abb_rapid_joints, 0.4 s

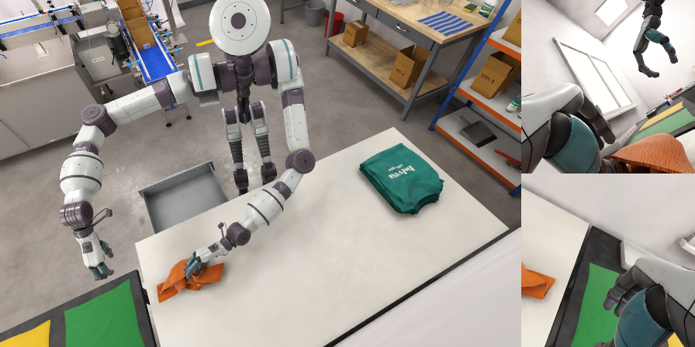R joints 93 81 -75 78 89 -48 -3, 723 -715 989, 0 0 -100, 100 -1 0, 50, tips 21 23 153, 30 93 154, 6 94 154. L joints 78 0 -77 60 31 7 22, 803 -410 887, 38 -69 -62, -29 54 -79, 24, tips 21 -35 153, 29 -80 155, 6 -80 155. Torso joints 478. Base. Camera 1244 -156 2094, -58 10 -81, 23 97 -5
T_ROB_R: MoveAbsJ [93.0,80.5,-74.7,78.1,89.4,-47.8,-2.9], vmax, fine, tool0;
T_ROB_R: g_MoveTo 50.1;
T_ROB_R: Set_thumb [21.4,22.8,153.2];
T_ROB_R: Set_index [29.9,93.1,154.4];
T_ROB_R: Set_middle [6.2,93.6,154.4];
T_ROB_L: MoveAbsJ [77.9,-0.4,-77.3,60.1,31.0,6.8,22.1], vmax, fine, tool0;
T_ROB_L: g_MoveTo 24.4;
T_ROB_L: Set_thumb [21.5,-35.2,153.4];
T_ROB_L: Set_index [29.4,-79.6,154.8];
T_ROB_L: Set_middle [6.3,-80.4,154.6];
Set_torso [477.7];
Set_base [0.0,0.0,0.0];

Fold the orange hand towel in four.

T_ROB_R: g_MoveTo 50.5;
T_ROB_R: Set_thumb [21.5,22.6,153.3];
T_ROB_R: Set_index [29.9,92.8,154.5];
T_ROB_R: Set_middle [6.3,93.8,154.5];
T_ROB_L: g_MoveTo 8.9;
T_ROB_L: Set_thumb [21.5,-43.2,153.5];
T_ROB_L: Set_index [29.4,-69.6,154.9];
T_ROB_L: Set_middle [6.3,-72.0,154.7];
